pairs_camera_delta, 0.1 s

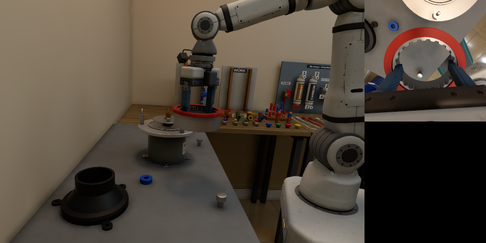R 44 -30 672, -7 97 25, 73 -12 68, 87. Camera 1175, 6 -97 -25

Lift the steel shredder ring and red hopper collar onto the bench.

position x=+2 y=+61 z=+4 rotation rx=-0.3 ry=+0.0 rz=-0.2 grip=+14
